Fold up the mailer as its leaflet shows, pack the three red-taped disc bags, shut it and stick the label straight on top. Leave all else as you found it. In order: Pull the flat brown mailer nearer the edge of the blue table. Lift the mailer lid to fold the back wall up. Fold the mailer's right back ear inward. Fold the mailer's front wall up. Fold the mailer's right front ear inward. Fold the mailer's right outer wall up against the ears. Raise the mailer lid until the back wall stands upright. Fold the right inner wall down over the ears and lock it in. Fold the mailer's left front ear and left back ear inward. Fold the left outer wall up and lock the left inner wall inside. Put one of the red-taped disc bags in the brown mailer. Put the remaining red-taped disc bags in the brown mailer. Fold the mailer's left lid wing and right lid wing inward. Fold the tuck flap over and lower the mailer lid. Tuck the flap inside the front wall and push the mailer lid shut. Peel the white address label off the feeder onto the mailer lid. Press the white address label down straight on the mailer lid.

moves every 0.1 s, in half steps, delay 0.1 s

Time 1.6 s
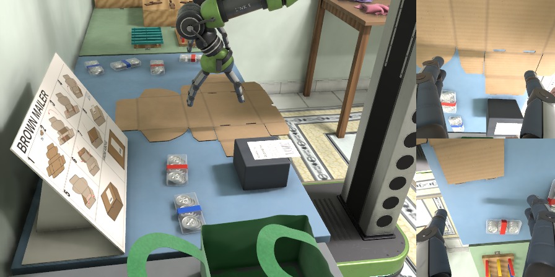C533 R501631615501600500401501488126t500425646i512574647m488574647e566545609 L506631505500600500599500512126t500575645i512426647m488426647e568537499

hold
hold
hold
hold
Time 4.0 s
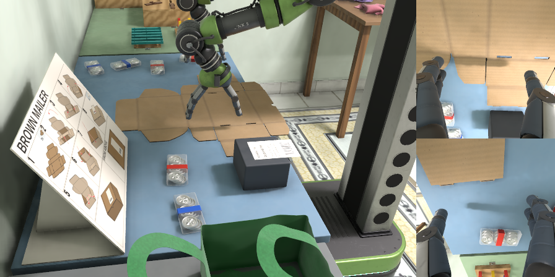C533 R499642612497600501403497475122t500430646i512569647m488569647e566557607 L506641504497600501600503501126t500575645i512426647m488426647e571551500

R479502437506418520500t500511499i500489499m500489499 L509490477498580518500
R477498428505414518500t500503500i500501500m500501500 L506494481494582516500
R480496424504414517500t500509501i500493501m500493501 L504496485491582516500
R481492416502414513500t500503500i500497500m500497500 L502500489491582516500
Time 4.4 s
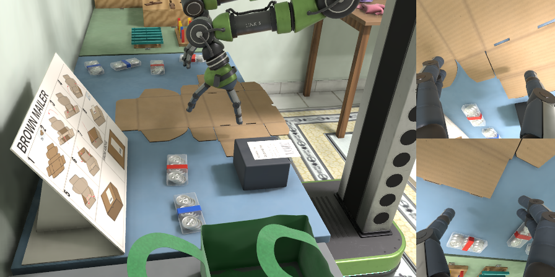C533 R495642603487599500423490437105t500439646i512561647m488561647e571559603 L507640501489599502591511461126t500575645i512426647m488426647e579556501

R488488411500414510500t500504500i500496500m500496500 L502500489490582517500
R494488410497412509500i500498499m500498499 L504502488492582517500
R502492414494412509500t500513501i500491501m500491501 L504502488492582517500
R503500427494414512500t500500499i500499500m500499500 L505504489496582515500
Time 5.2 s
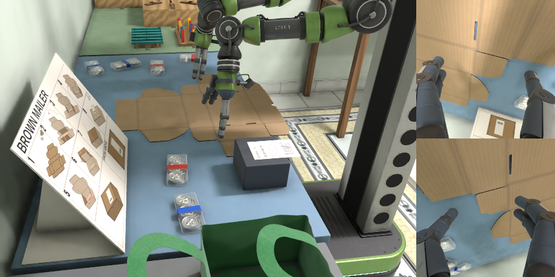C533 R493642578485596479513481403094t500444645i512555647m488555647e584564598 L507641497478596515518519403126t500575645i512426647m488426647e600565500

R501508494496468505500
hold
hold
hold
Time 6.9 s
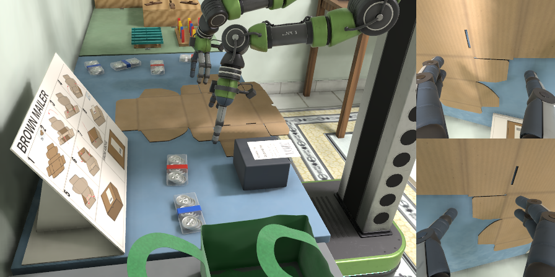C533 R493647577487596473533479408095t500443646i512556646m488556646e586565600 L507646497480596521498521402126t500575645i512426647m488426647e603566499

R531520506500502500500 L527518504
R554510509 L552510508
R577506513 L570502513
R585506514 L578502514500502500500
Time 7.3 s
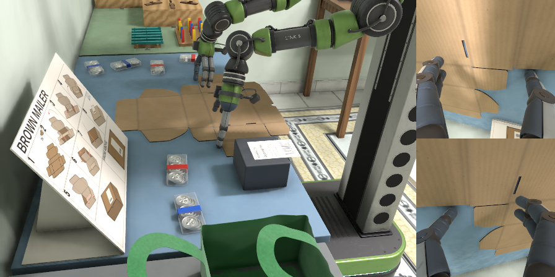C533 R499649578486596474532480408095t500443646i512556646m488556646e593566601 L513648498480596521498521402126t500575645i512426647m488426647e609567499

R585506514499502498500 L577502513
R580506513 L571502512500502500500
R557506509 L552502508
R535504505
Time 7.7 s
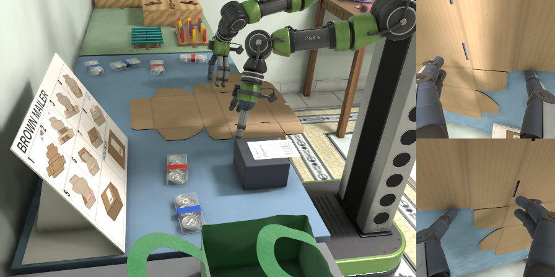C533 R511649580486596474532480407095t500443646i512556646m488556646e602568604 L524648500480596521497521402126t500575645i512426647m488426647e618568499

hold
R506500501 L500498500
R497478499 L494474499
R486452497494502499500 L492452503499500503500
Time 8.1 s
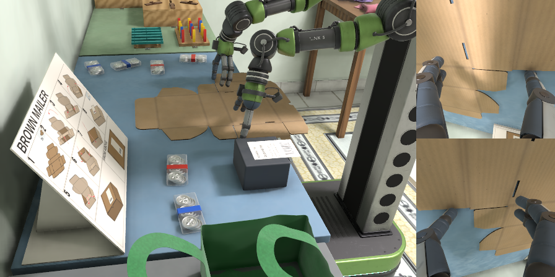C533 R513649580486596474531480407095t500443646i512556646m488556646e606568605 L526648500480596521497521402126t500575645i512426647m488426647e622568498

R463434499475508495500 L520454530495496511500
R438434501451516492500 L556474561489492522500
R410450503435522486500 L583494586485488527500
R390464505429524481500 L593502596486486529500
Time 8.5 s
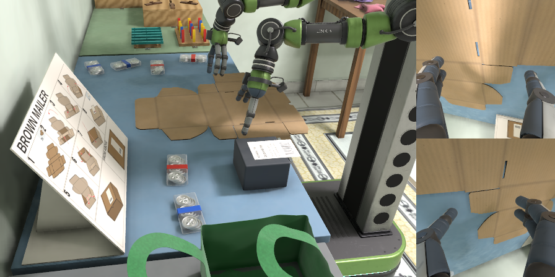C533 R506639580487591459525463410095t500443646i512556646m488556646e603568605 L530642506472595517499517401126t500575645i512426647m488426647e627568498

R380478505428526479500 L592506599489486527500
R377486505429526478500 L591508597491486523500
R386490503429528481500 L588512597491486518500
R397490503432528486500 L586512594491486516500
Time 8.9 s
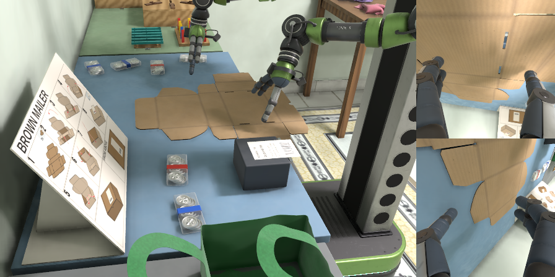C533 R484635579488564424505424435095t500443646i512556646m488556646e575561608 L547642524456590506506509401126t500575645i512426647m488426647e638567489

R416490502438532491500 L583514586492488510500
R432492500446534496500 L578512578493488507500
R447494500454534497500 L571514568493490505500
R467496501470524499500 L549510546497492502500
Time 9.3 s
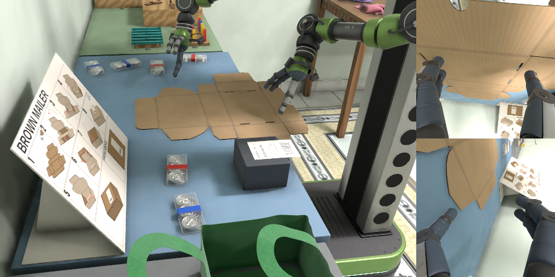C533 R470633579475536410492407464095t500443646i512556646m488556646e556550614 L559644537450587498513505401126t500575645i512426647m488426647e632568489

R484498501 L527508525
hold
hold
hold
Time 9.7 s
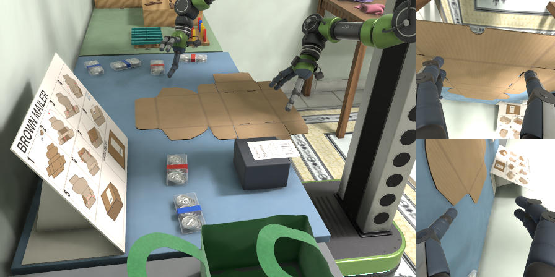C533 R467633579470531410490405471095t500443646i512556646m488556646e551546616 L562645540450587496514504401126t500575645i512426647m488426647e631568490

hold
R508504494502504499500 L501524504
R510510490502508499500 L500546507500498500500
R513514487502510499500 L499554506
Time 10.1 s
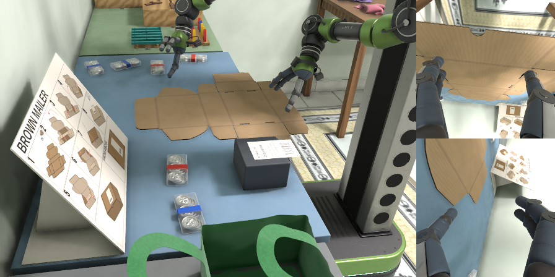C533 R468633579468531410489405471095t500443646i512556646m488556646e553547615 L562648541450587496515504401126t500575645i512426647m488426647e630568491

R513514487503510501500 L501548502500498500500
R513514487503510501500 L503540501
R512514482503510501500 L503536501
R510510462502508499500 L503526501
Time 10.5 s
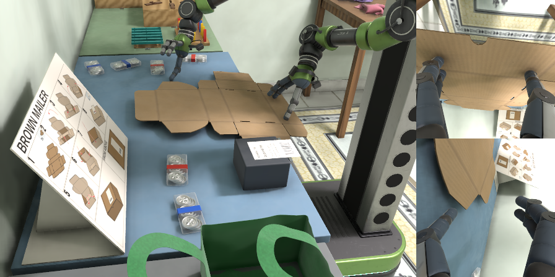C533 R469636576463533413487406470095t500443646i512556646m488556646e559552613 L562655541450587496516504401126t500576645i512426647m488426647e628568495

R505502441
R503494427500500500500
R504488424498496501500
R507480437498490501500 L502502499
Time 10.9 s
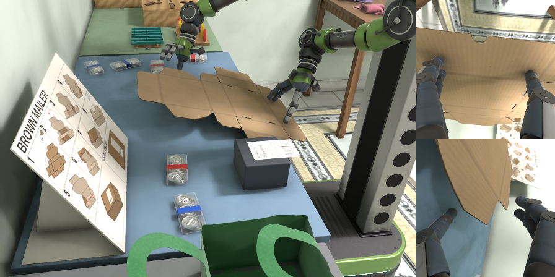C533 R469636566463533413487406470095t500443646i512556646m488556646e561553608 L562656541450587496516504401126t500576645i512426647m488426647e628568495

R510474454497486502500
R510466476495484503500 Lt500499500
R512466492494482502500 L502500499
R510474500 L494482499501500504500t500499501
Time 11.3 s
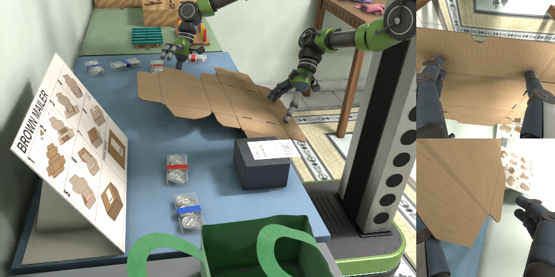C533 R470631560470531410490405471095t500443646i512556646m488556646e561554607 L562656541450587496516504401126t500575645i512426647m488426647e628568495

L483464497500500510500
R506494501 L465456495498498518500
L449464489498498526500
L430476487497498534500t500500499
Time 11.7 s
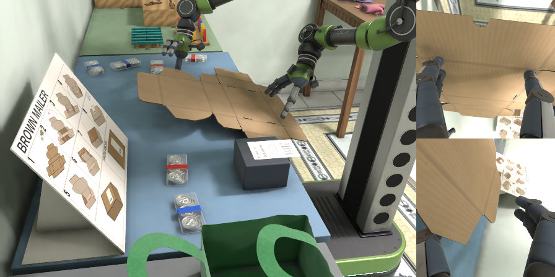C533 R471629560472530409491405472095t500443646i512556646m488556646e561554607 L558651540445583495516504401126t500575646i512426647m488426647e629568494

L420488487496498537500
L429502488497498534500
L446516491498500526500t500501500
L469526494
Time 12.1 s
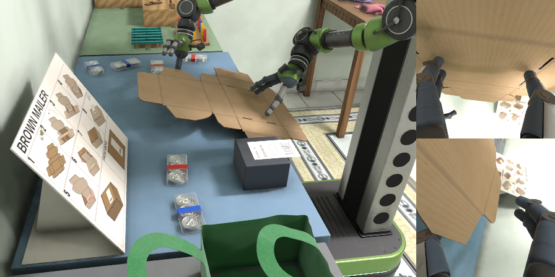C533 R471629560472530409491405472095t500443646i512556646m488556646e561554607 L544649538429570493516506401126t500575645i512426647m488426647e626568498

L486528497
hold
L501518497t500498501
L502516496502500499500t500497501
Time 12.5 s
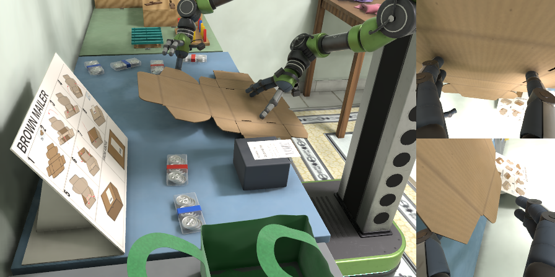C533 R471629560472529409491404472095t500443646i512556646m488556646e561553607 L543651538427568492516505401126t500577645i512426646m488426647e625568500

hold
Lt500496501
hold
R505490497497492502500 L501516497t500496502
R509474492489478502500 L498516497i500502501
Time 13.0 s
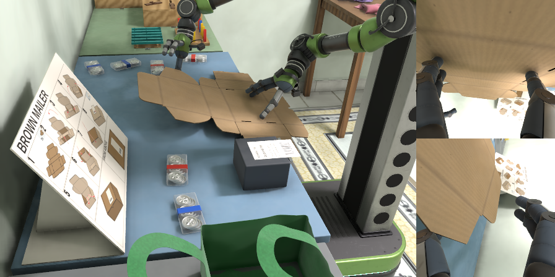C533 R471629560473529408491404472095t500443646i512556646m488556646e561553607 L542651538427568492516505401126t500577644i512425646m488426647e625568500

R516458491481466504500 L495516496t500495502
R522448492476460504500 L492516496t500495502
R531444496473460504500 L492516496
R539438497470462502500 Lt500494503
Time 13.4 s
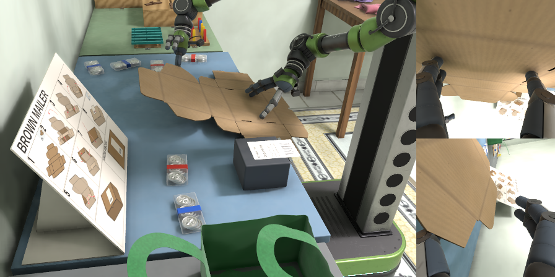C533 R474622559489519402498402481096t500443645i512556646m488556646e551546609 L542651538427568491517505402126t500577644i512425646m488426647e624568501

R552434501468464500500t500502500 Li500503501
R561432504467464498500 Lt500493503
R571436512468464495500
R581438519467468494500t500502500 Lt500492503
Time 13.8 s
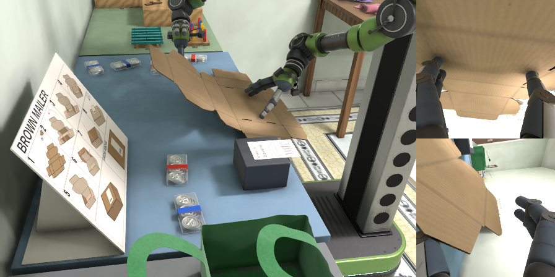C533 R483611560510501401500400499096t500443645i512556646m488556646e548543611 L542650538427568491517505402126t500577644i512425646m488426647e624568501

R593444526465474492500t500502500 Lt500492504i500504502
R607452528470478492500 Lt500491504
R617462529477482494500
R622476525488486496500
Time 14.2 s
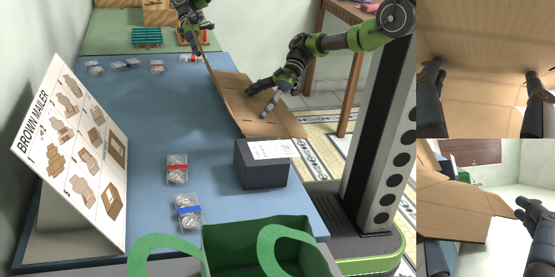C533 R498602564524483404496401516095t500443645i512556646m488556646e562554613 L542650538427568491517505402126t500577645i512425646m488426647e624568501

R624490522493490497500 Lt500490503i500505502
R624506522
R618518516503496501500t500502501
R609526510512498504500 Lt500491504i500507503
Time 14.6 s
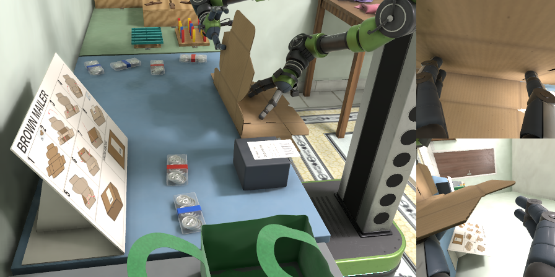C533 R518600568529480406494402519094t500444645i512556646m488556646e584564612 L541651538427568491517505402126t500575645i512424646m488426647e624568501

R595530505521498505500
R585534500525498507500 Li500508503
R564530497522500507500t500499500
R538520498515500504500 Li500508503
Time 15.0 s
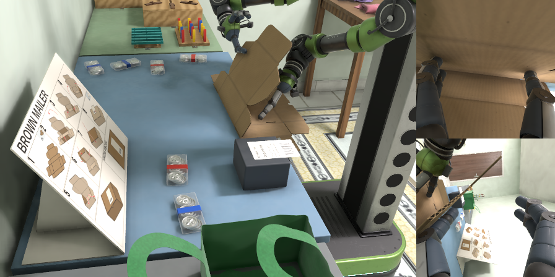C533 R534605569530492405497400508093t500445646i512556646m488556646e600568610 L541651538427568491517505402126t500575646i512424646m488426647e624568501

Rt500498500 Lt500491503
Li500509503
R481494501492500498500
R445478501478500493500t500498499 Li500510503
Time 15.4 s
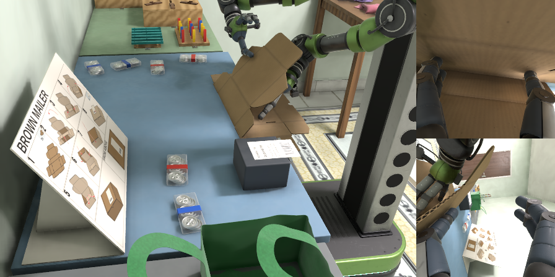C533 R537607569530496405499400503094t500445646i512556646m488556646e602568609 L541651538427568491516505401126t500575646i512424646m488426647e624568501

R408464497470500492500t500498499
R382462491474500491500t500498499
R371470485484502494500 Li500510504
R364484479493504497500
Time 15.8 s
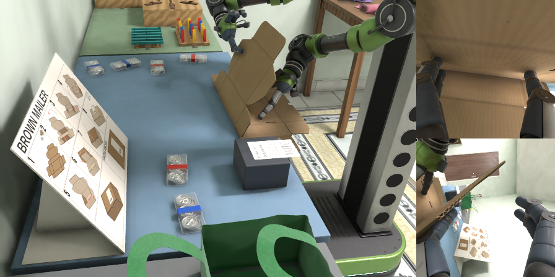C533 R522601568530481406494402518096t500443645i512556646m488556646e582563612 L541651538427568491516505401126t500575646i512425646m488426647e624568501

R367498482503508501500 Li500511504
R372512493518512505500
R385524502532514507500
R400532506541514511500t500501500
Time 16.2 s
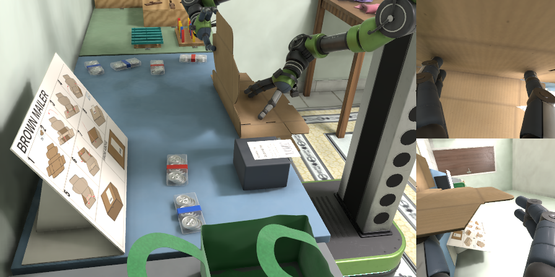C533 R500601566526484405496401515096t500442645i512556646m488556646e560553614 L541651538427568492516505401126t500575646i512425646m488426647e624568501

R412540507543518509500 Li500512504
R420548507540524509500
R450562512537520518500
R500580522536504541500
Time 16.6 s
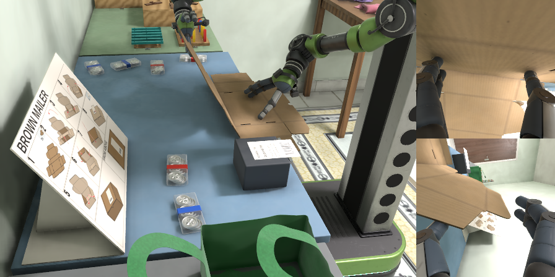C533 R484608567516507402501400493095t500443645i512556646m488556646e553548613 L541651538427568492516505401126t500575645i512425646m488426647e624568501

R549598525536484560500
R579610523540472569500 Li500513504
R592612517543464563500
R597604511548458549500
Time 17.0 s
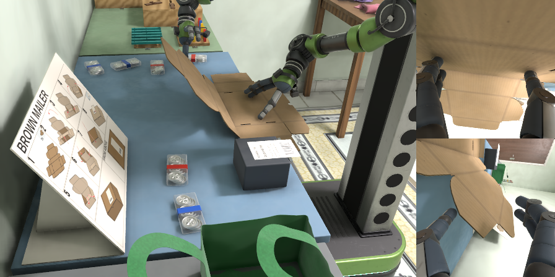C533 R491625571517534407534410474095t500443645i512556646m488556646e571559611 L541651538427568492516505401126t500575645i512425646m488426647e624568501

R582582507544464533500
R553548503529476517500
R524522503513490508500
Li500512504
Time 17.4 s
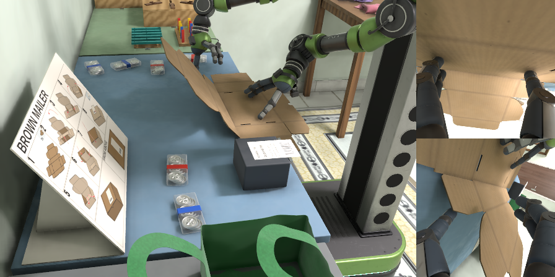C533 R504638573525557421556425464095t500443645i512556646m488556646e581563608 L541651538427568492516505401126t500575646i512426646m488426647e624568501

hold
hold
Lt500492503
hold
R501502497
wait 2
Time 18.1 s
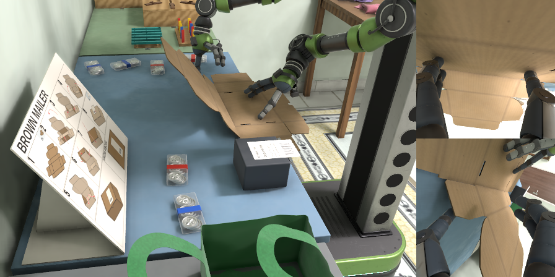C533 R504638573525557422556426463095t500443645i512556646m488556646e582563608 L541651538427568492516505401126t500575645i512426647m488426647e624568501

R501502497
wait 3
R526508502500498500500
R549512505500496500500
R565498506
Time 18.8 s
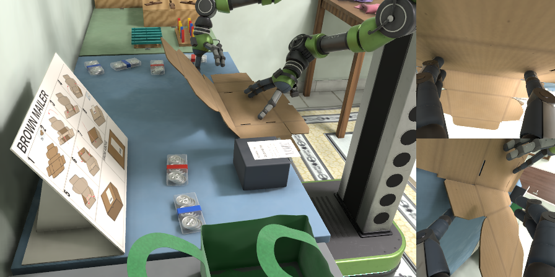C533 R505639573525557422556426464095t500443645i512556646m488556646e582564608 L541651538427568492516505401126t500575645i512426646m488426647e624568501

R566474504
R562458491500498500500 Li500512505
R562456477t500501501
R558462460t500501501
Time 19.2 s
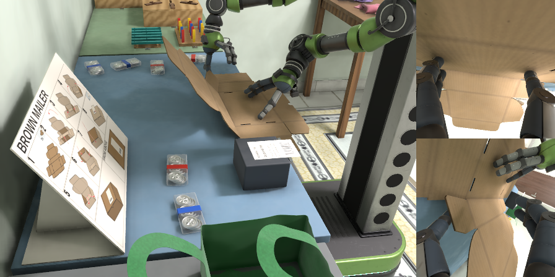C533 R516635573526558422557426464096t500442645i512556646m488556646e597567608 L541651538427568492516505401126t500575646i512426647m488426647e624568501

R550470446t500502501 Li500512504
R540480434
R527492426
R510506423t500503500 Li500511503
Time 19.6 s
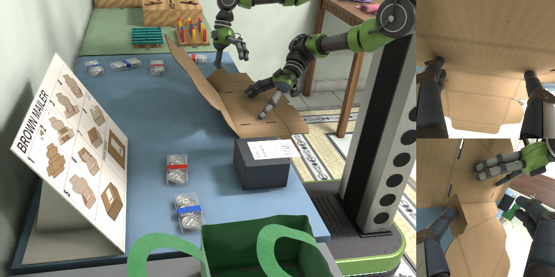C533 R524630565526558423557426464097t500442646i512556646m488556646e604568607 L541651538427568492516506401126t500575645i512426647m488426647e624568501

R497516422
R482528428t500503500
R474536438 Li500511503
R479530459
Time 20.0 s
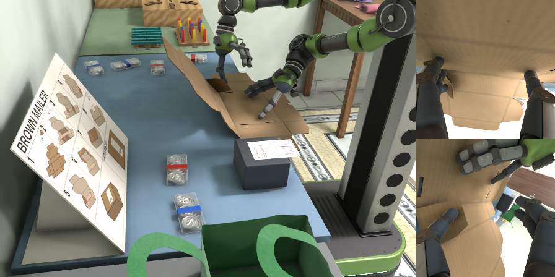C533 R523632551527558423557426465094t500445645i512556646m488556646e600568605 L541651538427568492516505401126t500575645i512426647m488426647e624568501

R488516479
hold
R501500502t500499500
R513486523
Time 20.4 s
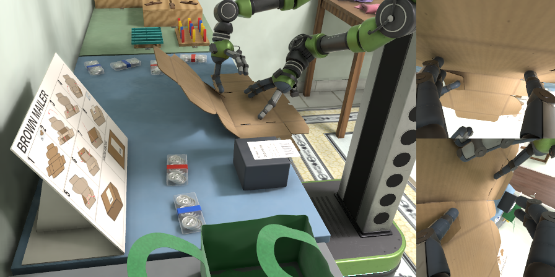C533 R521635548527557423557426465093t500445646i512556646m488556646e598567604 L541651538427568492516505401126t500575645i512426647m488426647e624568501

R526472545t500498500
R526468570
R519474581t500498500 L502510499
R503484590 L503496498502498496500
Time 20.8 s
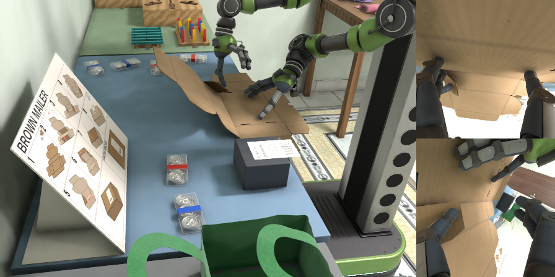C533 R524631555526557422557426464094t500444646i512556646m488556646e604568607 L541651538427568492516505401126t500575645i512426647m488426647e624568501

R490496592 L505480494504494488500
R475510587 L499466481505494465500
R469520579503504501500 L490456464507498439500t500503499i500498499
R494518555511524505500 L474466430509502421500t500506498i500492498
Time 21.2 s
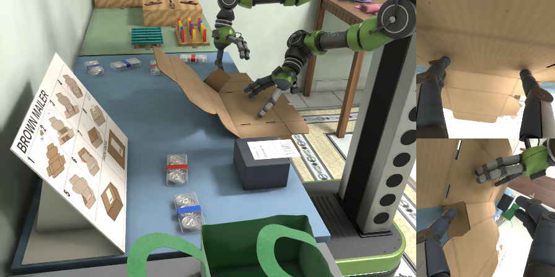C533 R523630569526557422557426465095t500443646i512556646m488556646e604568607 L541649537432573491519505402120t500568648i512436650m488426647e625569499

R535510529520546508500 L460480403509504414500t500507497i500491497
R580502503528564505500 L455504395509502414500i500493498
R610496487530572501500 L460520403509502418500
R626498479528572495500 L475528435508500441500
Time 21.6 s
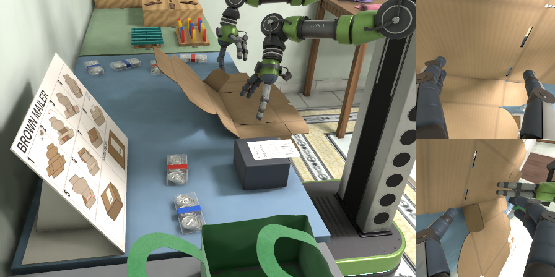C533 R528632575505566425546432443095t500443646i512556646m488556646e623568608 L536646522479598496519501402126t500575645i512427647m488426647e616568503

R633502474524570493500 L488528465
R634506473517564493500 L498526489499500488500
R634512473511560495500 L502526499
R630520474503554498500 L503526501
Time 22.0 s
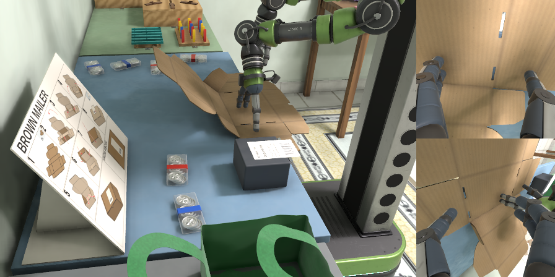C533 R549632571481577439517441421095t500443646i512556646m488556646e646561621 L534650515499600499519499402126t500575645i512426647m488426647e608566505

R623528471496548501500 L501526502
R611536470486538505500 L500520500
R597542468477530509500
R578552466466522514500
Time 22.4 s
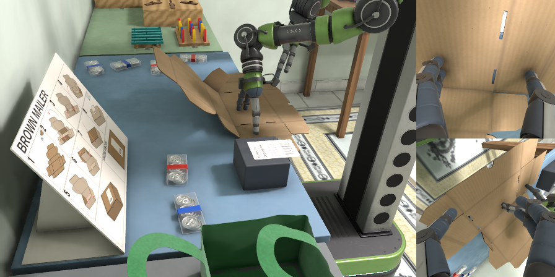C533 R569637566464575444497439421095t500443646i512556646m488556646e643555644 L534652515499600500519500402126t500576645i512425646m488426646e607566505

R562560463458514519500 Lt500499501
R538566457449506528500 Li500501500
R516568453443498534500
R507552461453494527500
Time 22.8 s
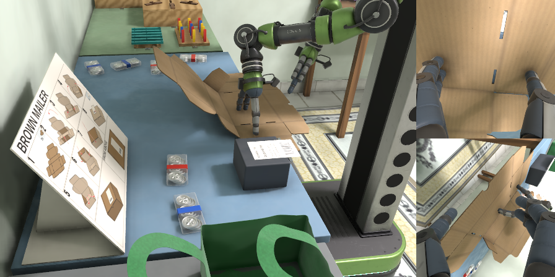C533 R577646560450554432501422438095t500443646i512556646m488556646e624555654 L534652515499600500519500402126t500576645i512426646m488426646e607566505

R505530475471494515500 Lt500498501i500501501
hold
R505504497
Lt500498501m500501501
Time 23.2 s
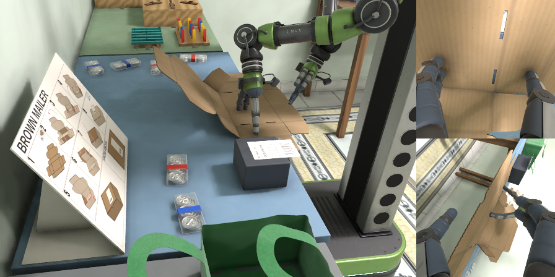C533 R577650555448537423510413452095t500443646i512556646m488556646e620557652 L534652515499600500519500402126t500576645i512425646m488426646e607566505

Li500502501
Lt500497501
R492502491
R466502468
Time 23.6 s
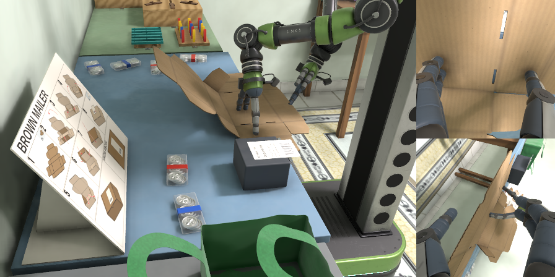C533 R577650555448537423510413452095t500443646i512556646m488556646e621557652 L534652515499600500519500402126t500576645i512426646m488426647e607566505

R448496453 Lm500501500
R456480460
R475460478
R492442491
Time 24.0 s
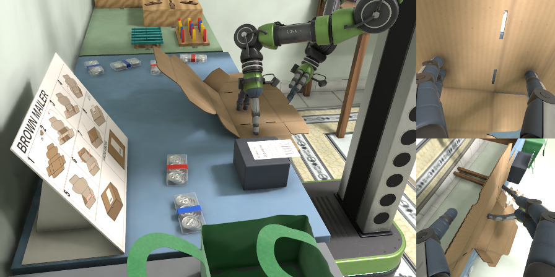C533 R570649549448537423510413452095t500443646i512556646m488556646e629559645 L534652515499600500519500402126t500576645i512425646m488426646e607566505

R495430496 Li500503501
R485426496t500501500 Lt500497502m500502501
R473428492
R459436489t500504500 Lt500496502
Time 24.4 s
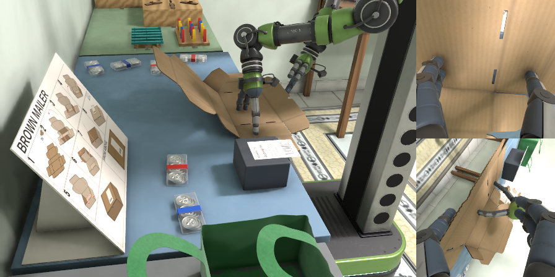C533 R568637549448537423510413452098t500440645i512556646m488556646e633556648 L533652515499600500519500402126t500576645i512425646m488426646e607566505

R448446487 Li500503502
R434460485t500507501
R427476482t500509501
R422492481t500510502 Li500504502
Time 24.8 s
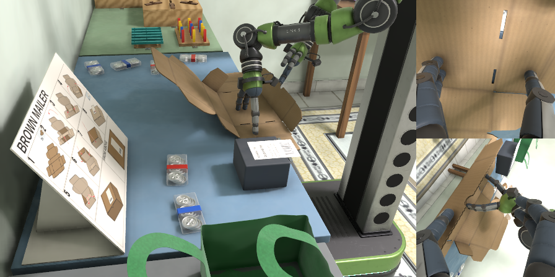C533 R559629547448537423509413452100t500438644i512556646m488556646e640558641 L533652515498600500520500402126t500575646i512425646m488426646e607566505

R427506482t500510502
R450510488t500509501 Lt500497501
R474508494t500506501 Li500505502
R491506497t500503500
